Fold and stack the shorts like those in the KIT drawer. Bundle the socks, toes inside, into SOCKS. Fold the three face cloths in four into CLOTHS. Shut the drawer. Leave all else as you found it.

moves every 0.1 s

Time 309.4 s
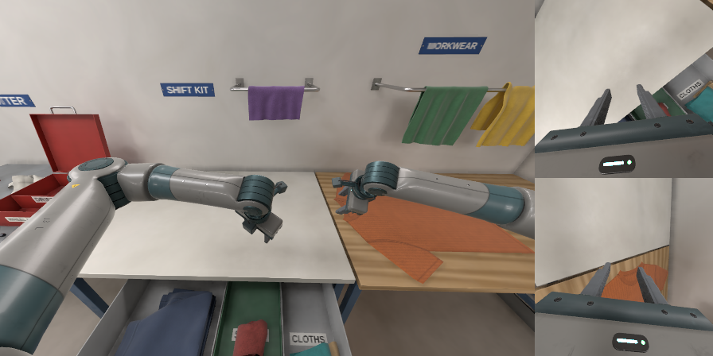C532 R570614382501579562528441575061e642562296 L493620352499590543578528444060e410556329 E500532

R480491513512496496500 L495480539516512509500
R480489513514497496500 L494480538517509510500
R479487513514498497500 L494479537518508510500
R478486513514498497500 L494479536518508511500
R478485513514498497500 L495479534518508511500
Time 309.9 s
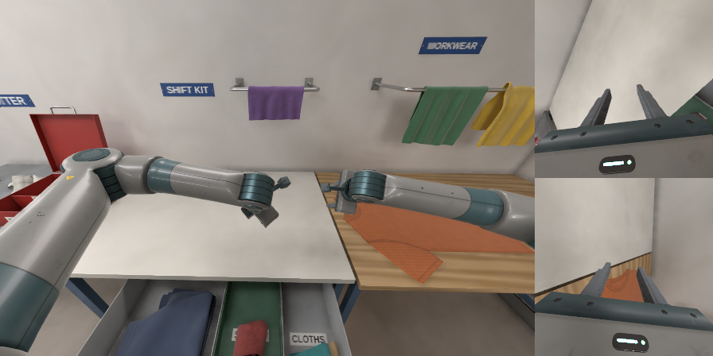C532 R562610388501567575522427565061e637564300 L491612368495578562564550442060e411550329 E500532

R477484513514498496500 L495479534518508511500
R477483512514498496500 L496480533517508511500e504487500
R477482513514498497500 L496479532518508511500e504488500
R477481513514498497500 L497479532518508511500e503488500
R478480513514498497500 L497479531518508511500
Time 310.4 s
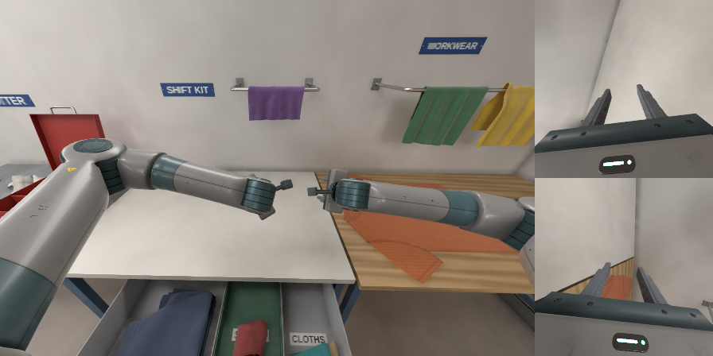C532 R554604393502553585517416552061e631567306 L490605381492562578550570450060e413545329 E500532

R478479513515498496500 L497478531518508511500
R479479514515498497500 L497478531517508511500
R480478515515498497500 L498477531517508511500
R481478516514498497500 L498477531518508511500
R483477516514498496500 L499476531518508510500e499493499
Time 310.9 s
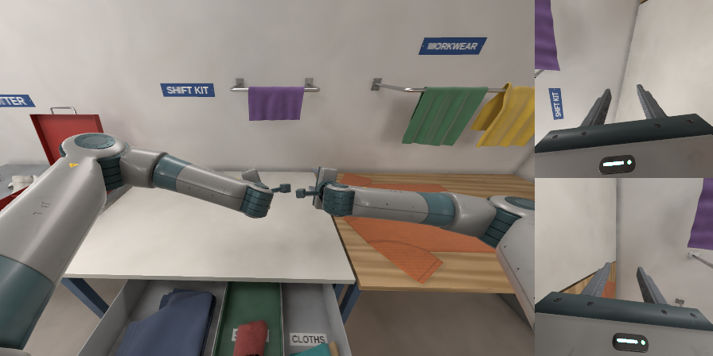C532 R546597399501535594512407535061e625570310 L490597394494540591533587464060e413543329 E500532

R484477517514498496500 L499475531518508510500
R486477518515498496500e487502509 L499474532518508510500
R488476520516499497500 L499474532518506510500
R489474522518499498500 L499473533519503508500
R490473524519500498500 L498472533520501506500
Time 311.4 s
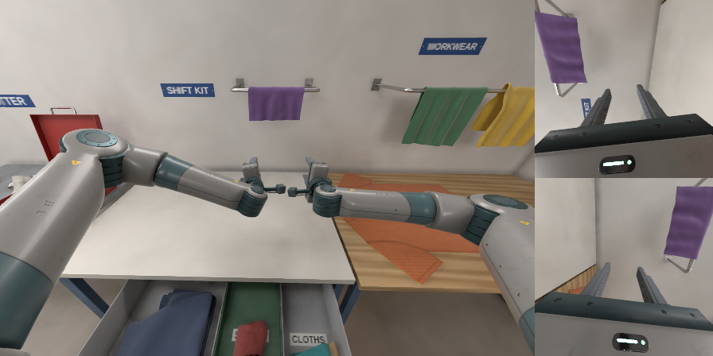C532 R540587408501513599507401513061e620571314 L489587409499513599516598487060e414541329 E500532

R491472526520500498500 L498471533520500505500e513506504
R491471529520500498500 L498470533520499505500
R492470531520500498500 L498469533520499505500
R491468533520500498500e477507512 L499468533520499505500
R492467535520500498500e475504513 L499468533520499505500
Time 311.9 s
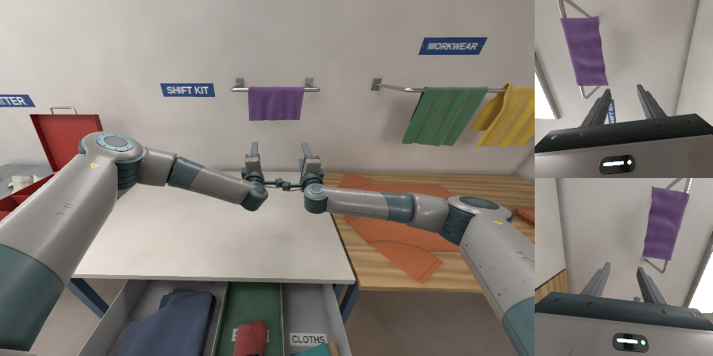C532 R537575420501486599504401486061e613575318 L489575423498485599509599515060e420544330 E500532

R493466536520500497500e472504514 L499467533520500505500
R494466537520500497500e470505514 L499466533520500505500
R495465538520500498500e467504515 L499466533520500506500e519522506
R496467537519500498500e464503515 L500468531519499505500e520526504
R497475527514500498500 L499477522513499504500e515523504
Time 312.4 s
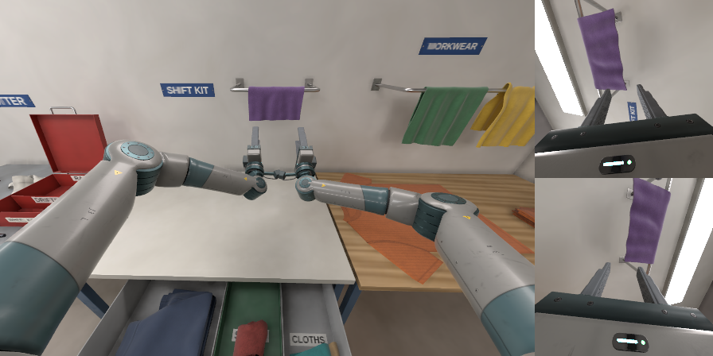C532 R535563436500460591501409460061e601576323 L489562437500459591502591541060e427549332 E500532

L499486511
L499493502503500501500
hold
hold
hold
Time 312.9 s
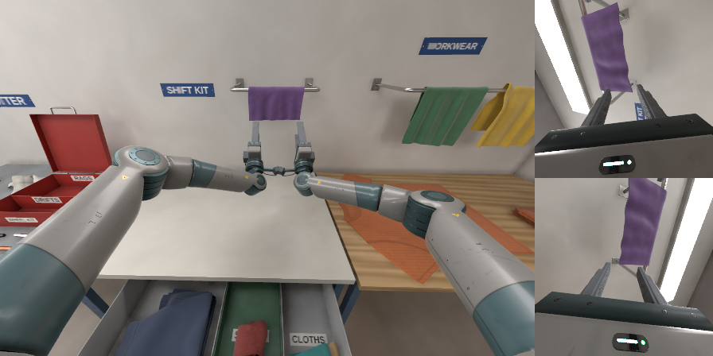C532 R534559439500453588500412453061e598576325 L489559440500453588500588547060e429552332 E500532

R496493508 L495495508
R492487516 L491489517
R491482521 L489485522
R491482522 L490484523
R494484521 L494485522
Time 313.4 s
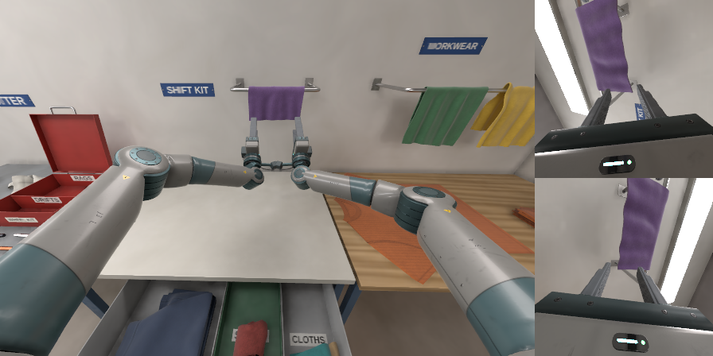C532 R532555445500453588500412453061e593574327 L486556446500453588500588547060e430552332 E500532

R497485521 L497485522e518501502
R499486520 L499486521
R500486520 L500487520
R500488519 L499488518
R500489517e479493506 L500489516
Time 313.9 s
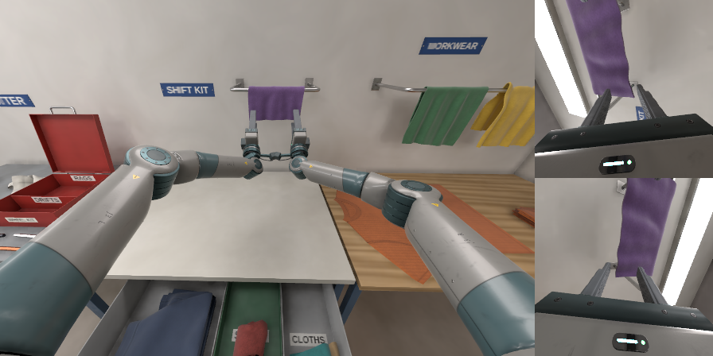C532 R531550454500453588500412453061e586571329 L486550455500453588500588547060e435552333 E500532

R500492513e482493505 L499491512
R500493508 L499493508
R500495504 L500496504
L500497501
hold
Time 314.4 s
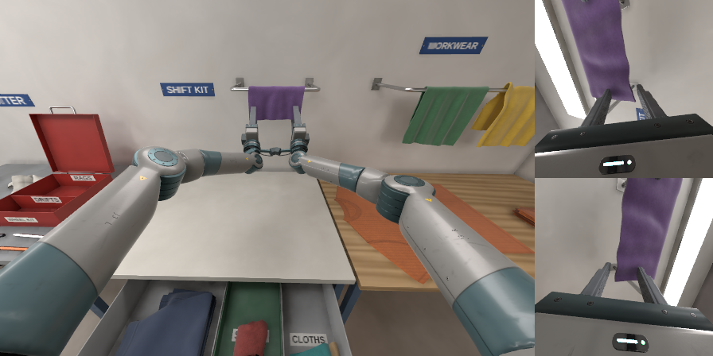C532 R531547459500453588500412453061e582569330 L486548459500453588500588547060e438552333 E500532

R499499498500500500487 L499498498500500500489
hold
hold
hold
hold
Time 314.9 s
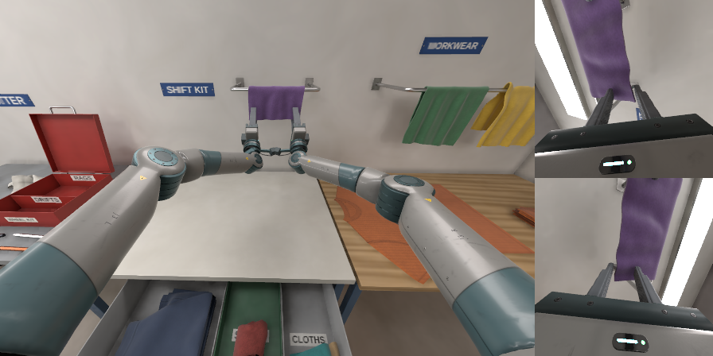C532 R531547458500453589500411453048e582569330 L486548459500453588500588547049e438552333 E500532

hold
hold
hold
hold
hold
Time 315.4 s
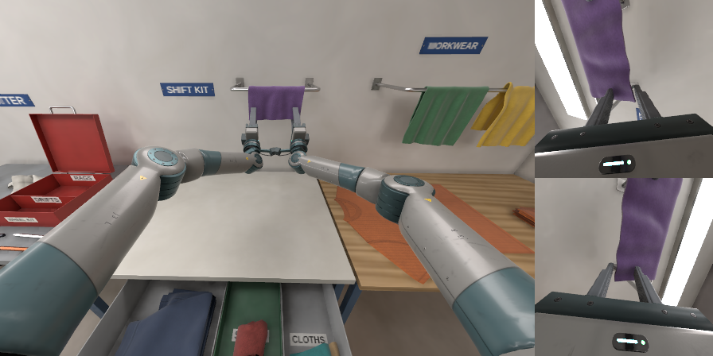C532 R531547458500453589500411453048e582569330 L486548459500453588500588547049e438552333 E500532

hold
hold
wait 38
R500498498500500500489 L500499498500500500490
hold
L500499498500500500496
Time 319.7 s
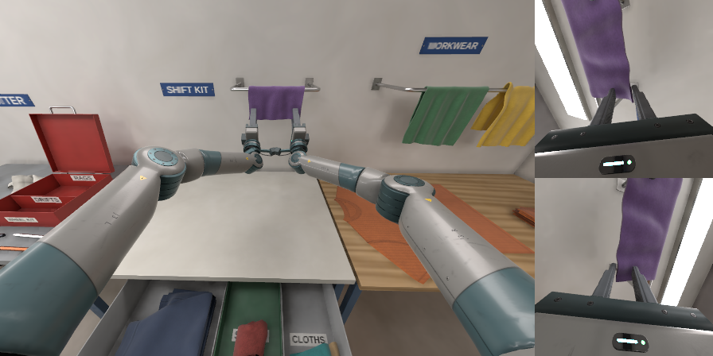C532 R531547458500454589500411454037e582569330 L486548459500453588500588547039e438552333 E500532

hold
R500499498500500500490 L499499498500500500490
hold
hold
hold
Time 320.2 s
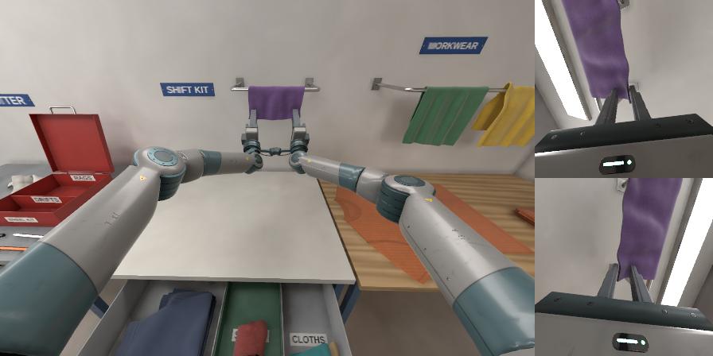C532 R531547458500454589500411454027e582569330 L486548459500453588500588547027e438552333 E500532

R499498499501500500488 L499498498500500500488
hold
hold
hold
R500499498 L500499498
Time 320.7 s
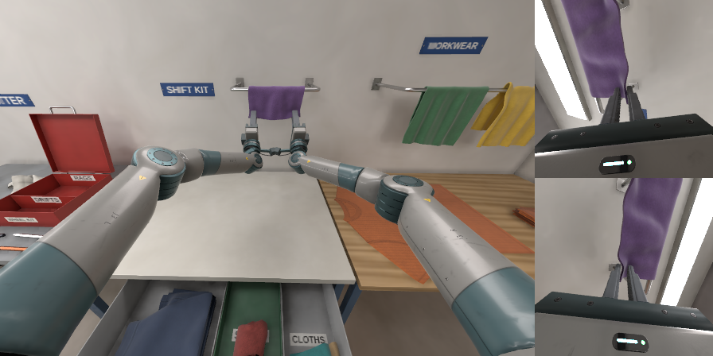C532 R531547459500453588500412453015e582569330 L486548459500453588500588547015e438552333 E500532

R500499498500500500492 L500499498501500500492
hold
hold
hold
hold
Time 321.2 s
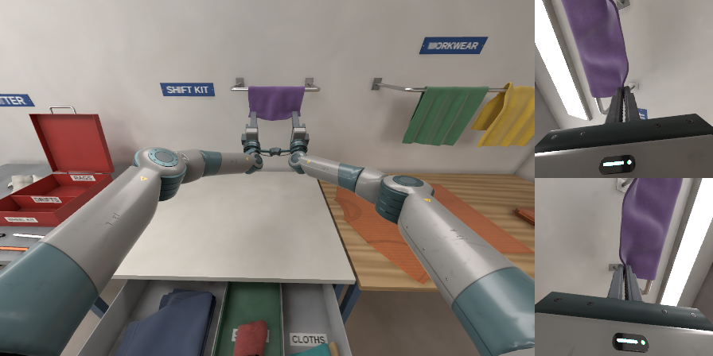C532 R531547459500453588500412453005e582569330 L486548459500453588500588547005e438553333 E500532

R500498498500500500495 L499498498500500500495
hold
hold
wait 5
R500498497 L500498497
hold
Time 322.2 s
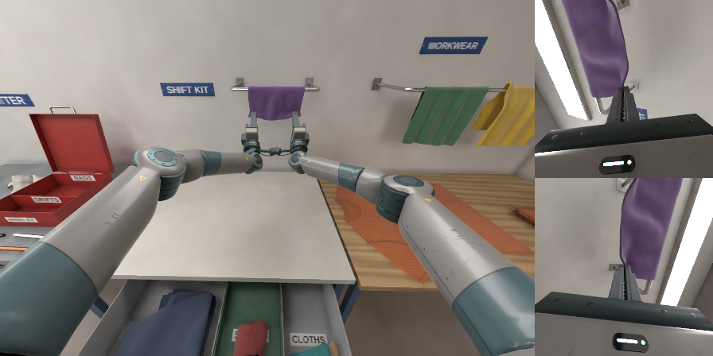C532 R532547459500453588500412453003e582569330 L486548459500453588500588547003e438552333 E500532

hold
hold
hold
R499502491498500500500 L500502492497500500500
R499505484495500500500 L500504484495500500500
R500508478493500500500 L499506478493500500500
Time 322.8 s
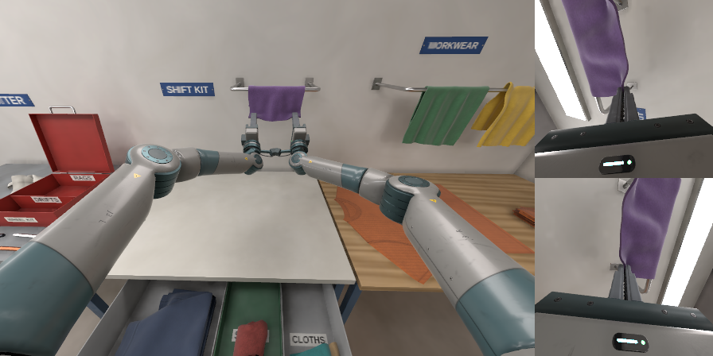C532 R531549456500456590500410456003e584569329 L486549456500456590500590544003e436551332 E500532

R500509476492500500500 L499507475493500500500e479486497
R500509475492500500500 L499508474493500500500e482485497
R500510475492500500500 L499510474492500500500
R500511474492500500500 L499510473492500500500
R500511473492500500500 L499510472491500500500
